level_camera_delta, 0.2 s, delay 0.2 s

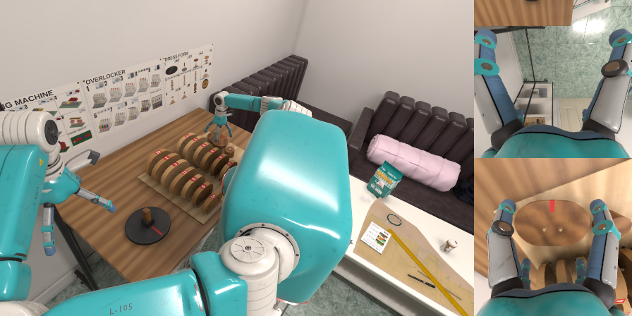R 6 835 1174, -1 100 -1, -13 -1 -99, 126, tips 0 -72 123, 72 0 123, 0 73 123, -73 0 123. L -301 489 330, 0 100 0, 98 0 18, 126, tips 0 90 112, 90 0 112, 0 -90 112, -90 0 112. Base. Camera 917, 9 65 76, 99 -13 0

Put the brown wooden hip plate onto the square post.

R499541501500500500500i501500500m500500500r500500500 L500500500i500500500m500499500r500500500 B500500500
